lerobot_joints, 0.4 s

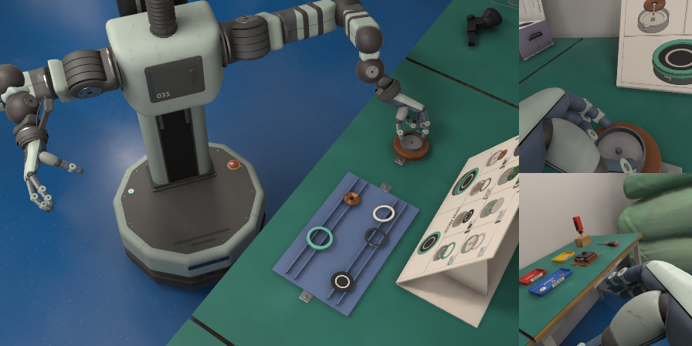R joints 158 94 73 141 73 12 23, 436 -302 1000, 63 63 -45, 72 -69 5, 81, tips 13 -10 103, 18 89 104, 3 90 105, -11 90 102. L joints 114 105 86 121 75 37 9, 411 540 825, 63 -11 -77, -17 -99 0, 27, tips 13 -12 104, 13 -67 105, 5 -36 62, -9 -34 55. Torso joints 524. Base. Camera 1316 -151 2089, -58 18 -80, 31 95 -1
{"right_j1.pos": 158.1, "right_j2.pos": 93.8, "right_j3.pos": 72.6, "right_j4.pos": 140.7, "right_j5.pos": 73.2, "right_j6.pos": 11.8, "right_j7.pos": 23.4, "right_grip.pos": 100, "right_thumb_x.pos": 12.5, "right_thumb_y.pos": -10.3, "right_thumb_z.pos": 103.3, "right_index_x.pos": 17.8, "right_index_y.pos": 89.0, "right_index_z.pos": 104.3, "right_middle_x.pos": 3.3, "right_middle_y.pos": 89.6, "right_middle_z.pos": 105.3, "right_ring_x.pos": -10.6, "right_ring_y.pos": 89.9, "right_ring_z.pos": 102.2, "left_j1.pos": 113.8, "left_j2.pos": 105.4, "left_j3.pos": 86.4, "left_j4.pos": 121.5, "left_j5.pos": 75.4, "left_j6.pos": 36.8, "left_j7.pos": 9.1, "left_grip.pos": 34, "left_thumb_x.pos": 12.7, "left_thumb_y.pos": -11.9, "left_thumb_z.pos": 104.4, "left_index_x.pos": 12.6, "left_index_y.pos": -66.6, "left_index_z.pos": 105.3, "left_middle_x.pos": 5.1, "left_middle_y.pos": -36.4, "left_middle_z.pos": 62.4, "left_ring_x.pos": -8.5, "left_ring_y.pos": -33.8, "left_ring_z.pos": 55.5, "t1.pos": 524.4, "forward.pos": 0.0, "left.pos": 0.0, "turn_left.pos": 0.0}

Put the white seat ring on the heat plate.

{"right_j1.pos": 158.1, "right_j2.pos": 93.8, "right_j3.pos": 72.6, "right_j4.pos": 140.7, "right_j5.pos": 73.2, "right_j6.pos": 11.8, "right_j7.pos": 23.4, "right_grip.pos": 100, "right_thumb_x.pos": 12.5, "right_thumb_y.pos": -10.3, "right_thumb_z.pos": 103.3, "right_index_x.pos": 17.8, "right_index_y.pos": 89.0, "right_index_z.pos": 104.3, "right_middle_x.pos": 3.3, "right_middle_y.pos": 89.6, "right_middle_z.pos": 105.3, "right_ring_x.pos": -10.6, "right_ring_y.pos": 89.9, "right_ring_z.pos": 102.2, "left_j1.pos": 114.5, "left_j2.pos": 104.5, "left_j3.pos": 88.2, "left_j4.pos": 121.2, "left_j5.pos": 78.2, "left_j6.pos": 35.8, "left_j7.pos": 10.1, "left_grip.pos": 34, "left_thumb_x.pos": 12.7, "left_thumb_y.pos": -12.3, "left_thumb_z.pos": 104.4, "left_index_x.pos": 12.6, "left_index_y.pos": -66.8, "left_index_z.pos": 105.4, "left_middle_x.pos": 5.1, "left_middle_y.pos": -36.6, "left_middle_z.pos": 62.3, "left_ring_x.pos": -8.5, "left_ring_y.pos": -33.6, "left_ring_z.pos": 55.0, "t1.pos": 524.4, "forward.pos": 0.0, "left.pos": 0.1, "turn_left.pos": 0.0}
